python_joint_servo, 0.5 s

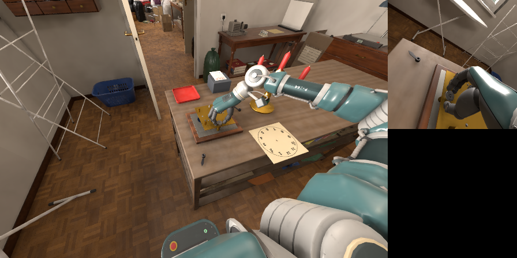R joints 113 78 -117 105 -56 61 122, 456 -274 931, 0 1 -100, 29 96 0, 24, tips 15 26 124, 24 65 125, 6 66 125, -10 40 66, -21 39 60. Torso joints 636. Base. Head -20 50. Camera 124 -32 1353, 60 -22 -77, -34 -94 0
arm.servo_j([1.964, 1.364, -2.049, 1.833, -0.981, 1.059, 2.137])
arm.gripper.move(0.024)
arm.move_thumb(0.015, 0.026, 0.124)
arm.move_index(0.024, 0.065, 0.125)
arm.move_middle(0.006, 0.066, 0.125)
arm.move_ring(-0.010, 0.040, 0.066)
arm.move_little(-0.021, 0.039, 0.060)
torso.move(0.636)
base.move(0.000, 0.000, 0.000)
head.move(-0.348, 0.874)

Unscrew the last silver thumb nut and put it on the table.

arm.servo_j([1.965, 1.372, -2.048, 1.846, -0.996, 1.044, 2.161])
arm.gripper.move(0.005)
arm.move_thumb(0.015, 0.034, 0.123)
arm.move_index(0.023, 0.061, 0.124)
arm.move_middle(0.007, 0.060, 0.124)
arm.move_ring(-0.010, 0.040, 0.064)
arm.move_little(-0.021, 0.039, 0.058)
